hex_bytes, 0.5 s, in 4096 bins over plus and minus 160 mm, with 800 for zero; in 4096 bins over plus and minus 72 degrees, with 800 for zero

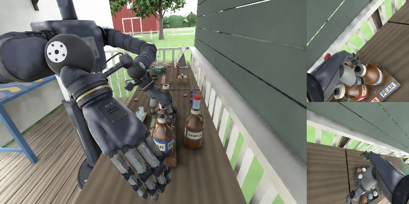R -51 236 192, 0 100 0, 76 0 -65, 96, tips 15 -26 115, 21 120 115, 4 120 116, -13 121 113, -28 116 93. L 17 349 500, 0 100 0, -94 0 33, 47, tips 15 -16 124, 24 -78 125, 6 -79 125, -10 -40 66, -21 -39 60. Base. Camera 583, -3 48 88, 100 6 0

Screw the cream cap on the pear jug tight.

800800800800800800000800800800800800800800800800800800800800800800800800800800800800B237FE797800800859800800859800800800800800800800800800800
